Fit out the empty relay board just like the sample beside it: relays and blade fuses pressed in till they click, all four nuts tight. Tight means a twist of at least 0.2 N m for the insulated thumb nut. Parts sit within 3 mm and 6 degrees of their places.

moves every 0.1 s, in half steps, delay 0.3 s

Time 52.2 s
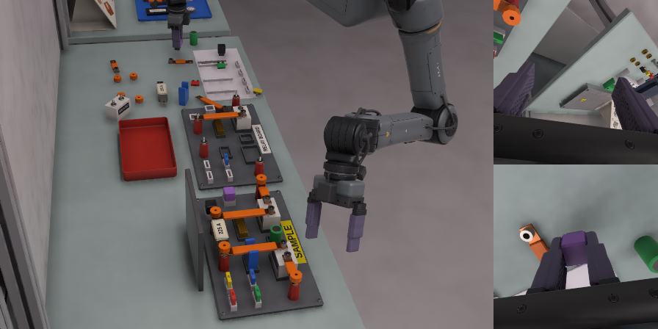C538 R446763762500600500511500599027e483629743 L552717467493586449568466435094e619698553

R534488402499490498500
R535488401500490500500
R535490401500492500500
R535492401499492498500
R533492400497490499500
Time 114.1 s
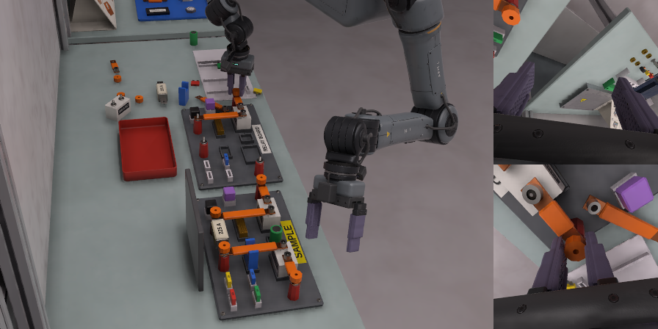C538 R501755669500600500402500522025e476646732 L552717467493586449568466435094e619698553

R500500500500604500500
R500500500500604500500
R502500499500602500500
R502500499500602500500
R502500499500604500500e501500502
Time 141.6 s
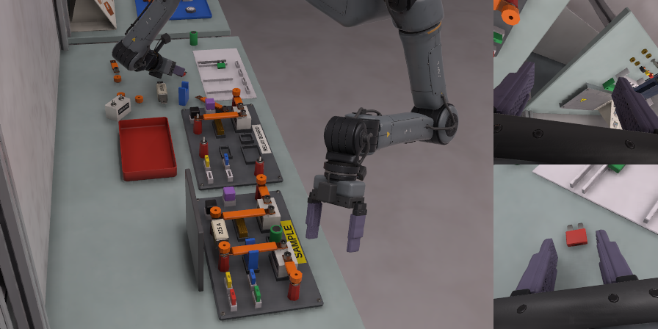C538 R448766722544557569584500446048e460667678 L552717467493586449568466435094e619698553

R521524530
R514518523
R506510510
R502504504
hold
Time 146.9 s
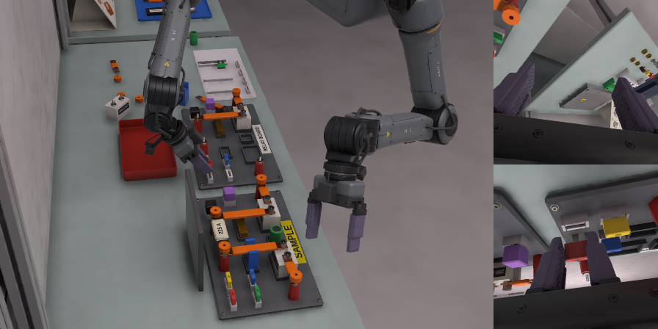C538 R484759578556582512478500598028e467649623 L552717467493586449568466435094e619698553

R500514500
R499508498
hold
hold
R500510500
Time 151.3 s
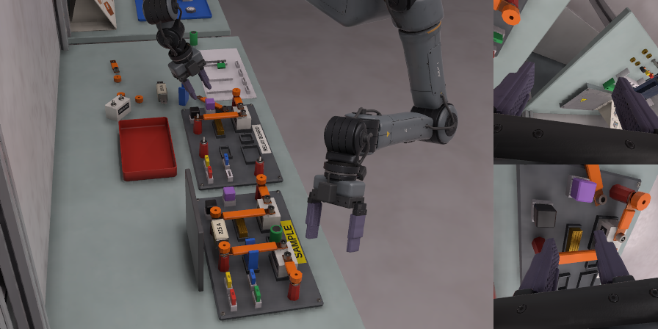C538 R475744654538592509578463550044e452632704 L552717467493586449568466435094e619698553

R486506614516554513500
R484508614516556513500
R485508612514556514500
R487508611514554514500
R487508611513556512500
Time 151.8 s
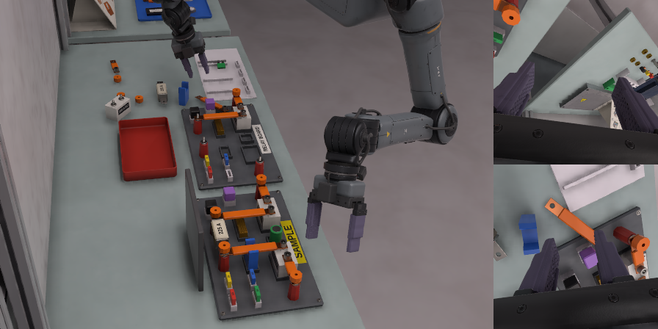C538 R470746688529595506595471491044e472628734 L552717467493586449568466435094e619698553

R485508612512556513500
R485508612510556513500
R485508612510558513500
R486510614509558511500e545490521
R485512612507556512500e532492515
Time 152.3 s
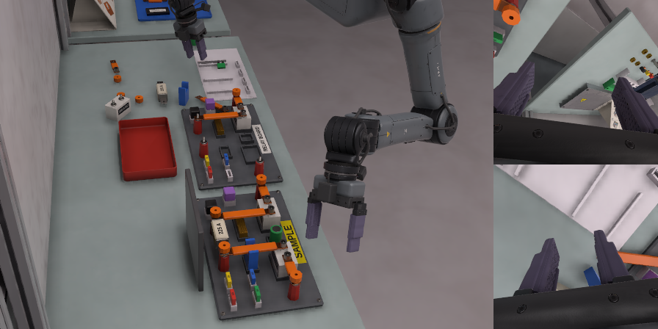C538 R467748716521598505582485444044e487623745 L552717467493586449568466435094e619698553

R485512612507558512500
R485512612505558511500
R487512611505558511500e493494499
R487514611505558511500e480498493
R484518610502556510500e468510485
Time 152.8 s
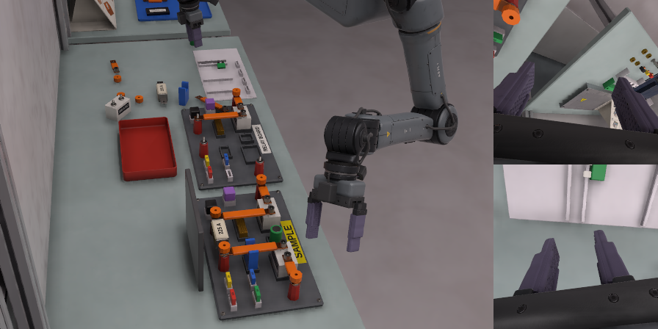C538 R463751747512599503540498409044e497620750 L552717467493586449568466435094e619698553

R485520607500556511500e463526483
R488520591500550511500e466534479
R492522570501538508500e470542480
R495516536500520504500e483532485
hold
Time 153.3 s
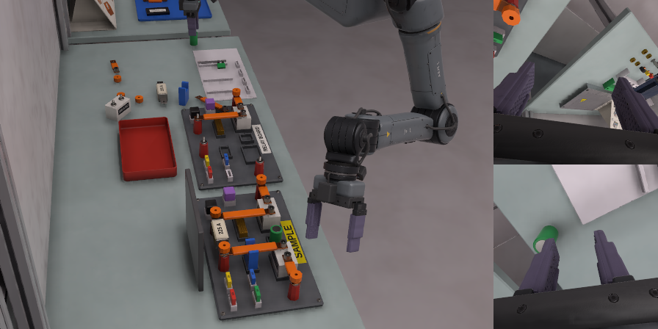C538 R459755778504600501486501401044e490623747 L552717467493586449568466435094e619698553

R500500500
hold
R500504500
R500524500
R500542500501502502500
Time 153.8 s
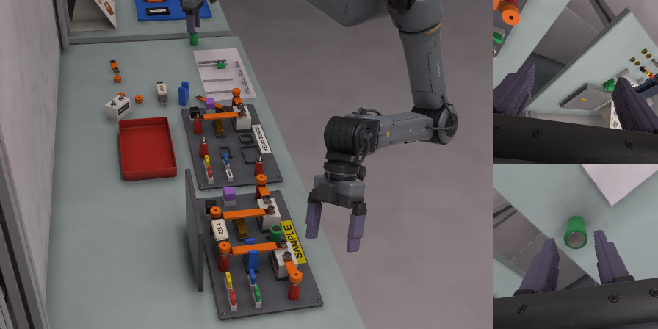C538 R458758787500600500469500405044e486629744 L552717467493586449568466435094e619698553

R503542497e495546489
R504532498500500500500e504536494
R503518501
R497506499
hold
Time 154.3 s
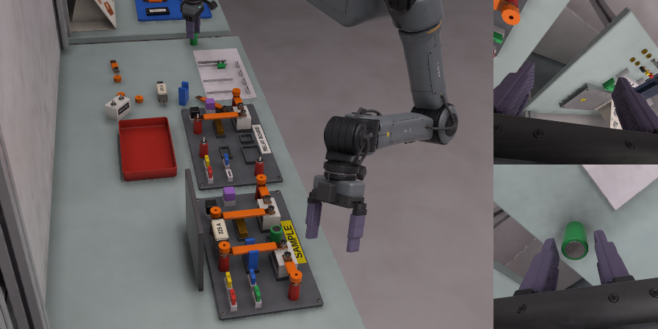C538 R458765787500600500468500405044e484636742 L552717467493585449568466435094e619698553

hold
R500500500500500500460
R500500500500500500460
R500500500500500500460
hold
R500500500500500500470
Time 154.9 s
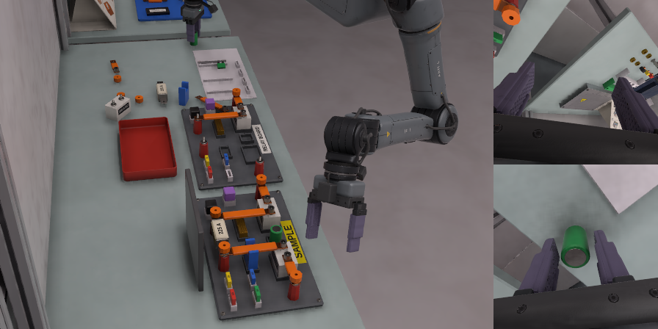C538 R458768787500600500468500405044e485639741 L552717467493586449568466435094e619698553

hold
R500494500
R500470500
R499444503
R499430503
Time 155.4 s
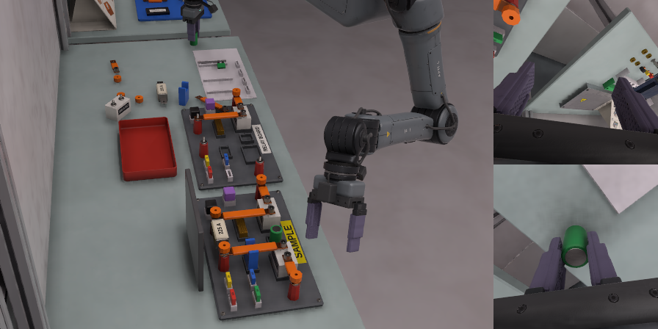C538 R458768787500600500468500405029e485639741 L552717467493586449568466435094e619698553

R500428500
R501430497
R500428500
R500418500500498500500
R499406498500496500500
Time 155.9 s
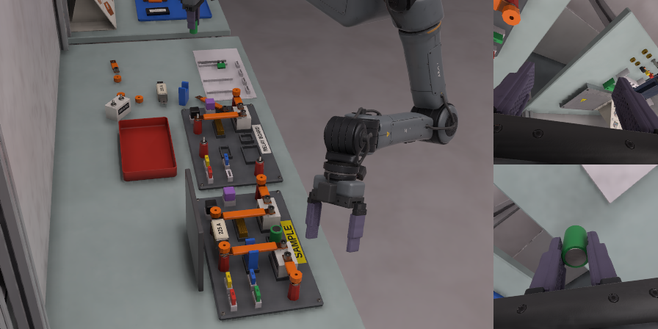C538 R458753787499600500468500405029e489623747 L552717467493586449568466435094e619698553

R497398493499492498500
R497396486499488498500
R496400474497482499500
R494406459498480501500
R491418441500478500500
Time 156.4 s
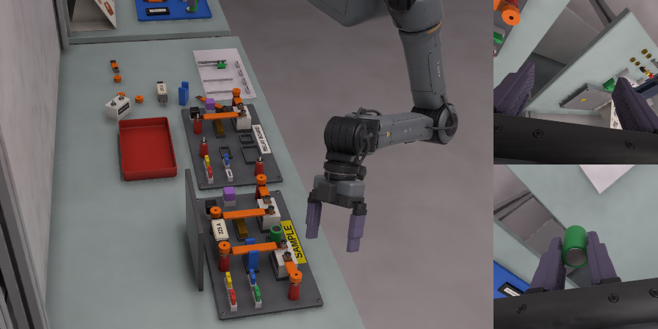C538 R458726786500600501473501404029e501600750 L552717467493586449568466435094e619698553

R490430427499478498500
R488448412499478498500
R487462404499478498500
R488476397497478499500
R488484397498478501500
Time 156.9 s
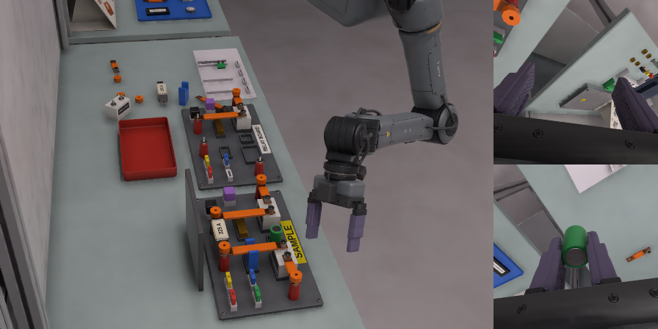C538 R456705773499600501490501400029e508584747 L552717467493586449568466435094e619698553

R492492395500478500500
R496498396500478500500
R498504395500476500500
R503508395499476498500
R507512396497478499500
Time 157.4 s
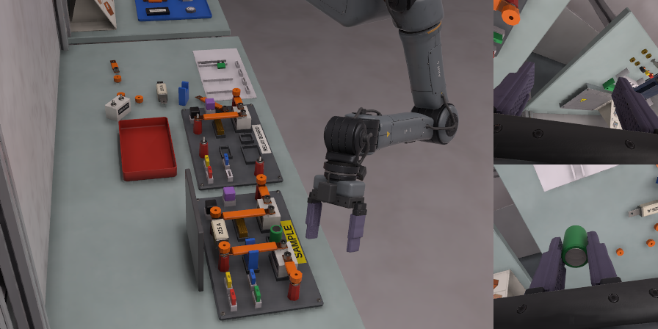C538 R453698745500600501512501401029e510578744 L552717467494586449568466435094e619698553

R510514397498478501500
R516518396500478500500
R521520398500478500500
R527522401500478500500
R532524405499478498500
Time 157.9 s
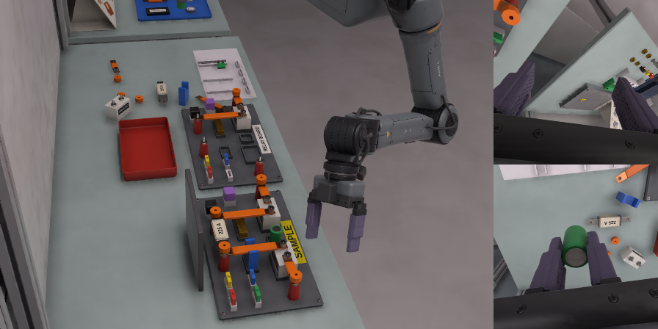C538 R454701716500600500533500406029e503582744 L552717467494586449568466435094e619698553

R537528405499478498500
R542530407500478500500
R546532410500478500500
R547534418500478500500
R538528439500484500500
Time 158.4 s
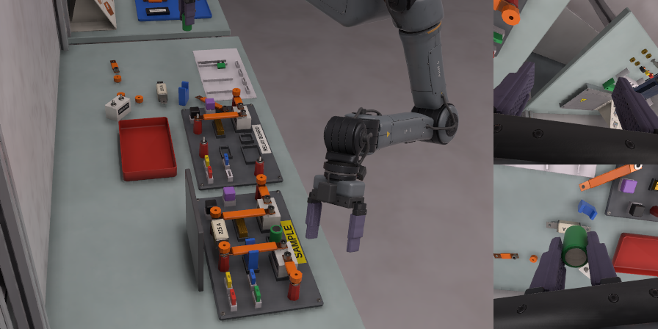C538 R462707689500600500552500415029e490598745 L552717467494586449568466435094e619698553

R526518459500490500500
R522514469500492500500e480552478
R522516469500492500500e473532472
R521516468500492500500e468520470
R529522460500488500500e459522458
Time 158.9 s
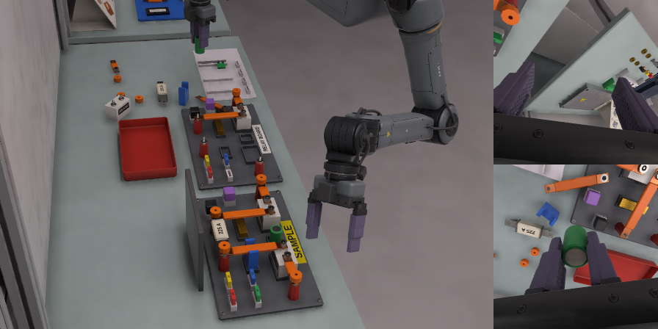C538 R473715670500600500566500425029e480629740 L552717467494586449568466435094e619698553

R542530448500484500500e447532439
R551536440500480500500e442542422
R558544435500478500500e442550405
R562552434499478498500e447550392
R562556434499478498500e454544383
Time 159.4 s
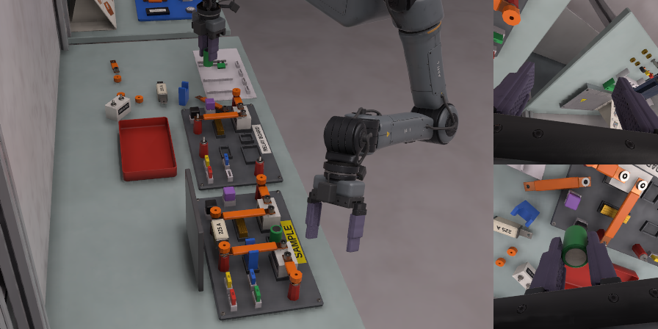C538 R481721659500600500574500432029e469638729 L552717467494586449568466435094e619698553

R561558436500478500500e461536378
R558564442500478500500e471530376
R556570447500478500500e481526380
R549576452499478498500e501536402
R539576458499480498500e517546435
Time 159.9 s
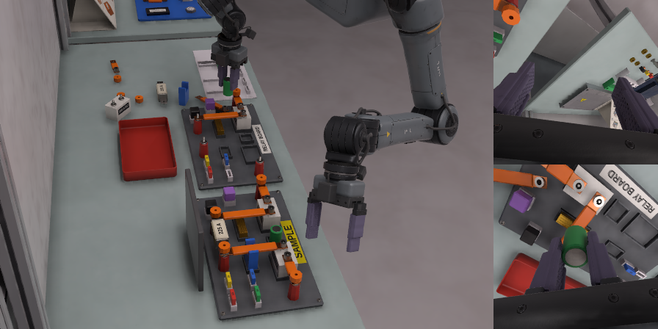C538 R497735641500600500586500449029e455650699 L552717467494585449568466435094e619698553

R529568471499482498500e525550471
R519552484500486500500e522540491
R510528494
R503510497
hold
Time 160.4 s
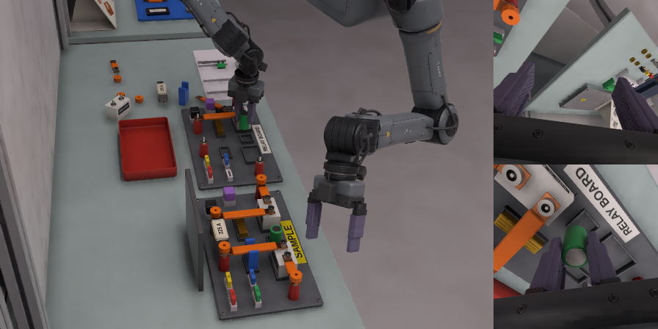C538 R509757629500600501595500469029e457663675 L552717467494586449568466435094e619698553

R500500500
hold
hold
R500512500
R503522501
R503524501
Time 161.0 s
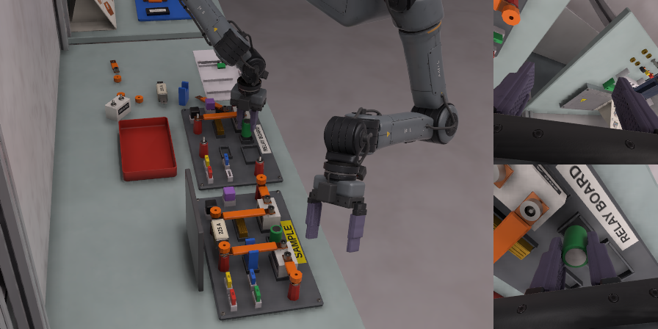C538 R510760628500600500595500470029e458664675 L552717467493586449568466435094e619698553

R500520500
hold
R500504500
hold
hold
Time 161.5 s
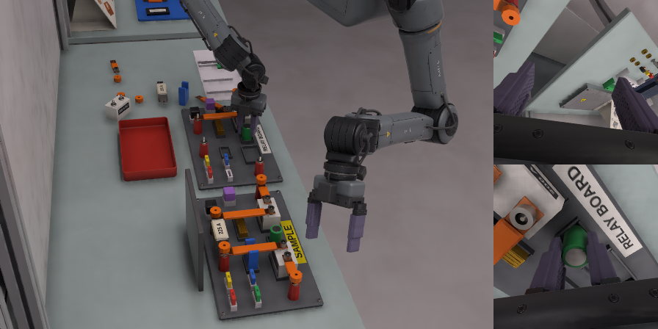C538 R511764628500600500595500470029e459666676 L552717467493586449568466435094e619698553

R500504500500498500513
hold
R500504500500500500500
hold
hold
hold
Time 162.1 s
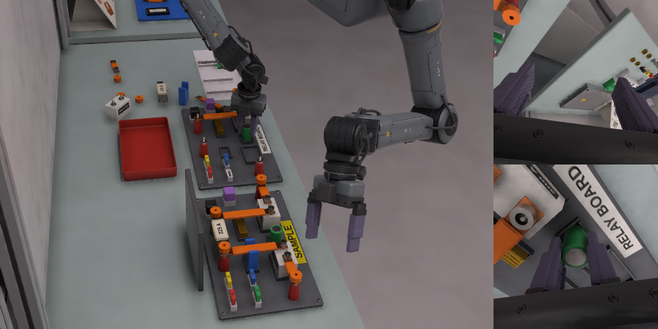C538 R511764628500600500596500471029e459666676 L552717467493586449568466435094e619698553

hold
hold
R500472500
R498444501
R490438513e480470504
R483444528
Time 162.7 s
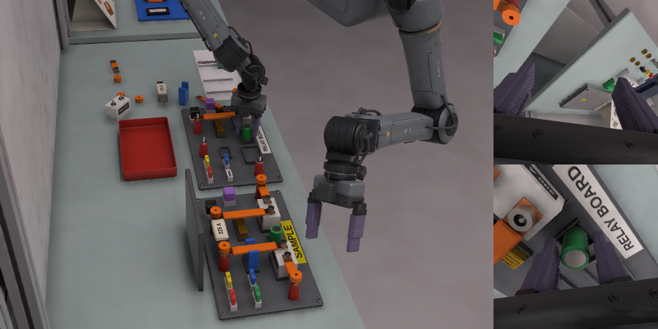C538 R511764628500600500596500471042e459666676 L552717467493586449568466435094e619698553

R469454551
R456466572
R450476585
R452482589
R454484590e535436633
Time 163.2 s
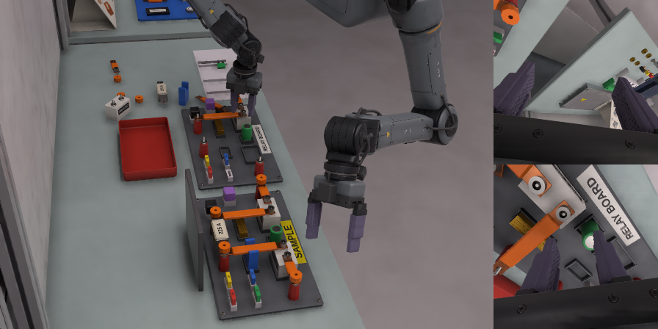C538 R505749636500600500596500471042e455658683 L552717467493586449568466435094e619698553

R456486593e548430629
R461488596
R466490596
R473490599
R479490602
